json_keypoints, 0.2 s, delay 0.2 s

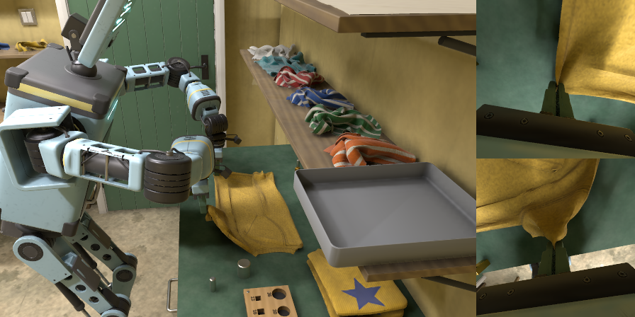R 409 -128 895, 6 1 -100, 0 -100 -1, 2. L 468 201 834, -1 1 -100, -7 -100 -1, 2. Base. Camera 411 -1126 1600, 9 88 -47, 99 -11 0
{"right": {"points": [401.8, -129.4, 1014.7, 408.7, -117.0, 895.0, 408.7, -139.4, 894.8]}, "left": {"points": [469.8, 200.6, 954.1, 467.5, 190.2, 834.1, 469.1, 212.5, 834.2]}, "base": [0.0, 0.0, 0.000]}

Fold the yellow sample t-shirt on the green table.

{"right": {"points": [406.4, -129.2, 1019.5, 413.6, -118.0, 899.8, 413.7, -138.1, 899.6]}, "left": {"points": [471.9, 200.6, 954.4, 469.0, 190.5, 834.4, 470.6, 212.5, 834.5]}, "base": [0.0, -0.1, 0.000]}
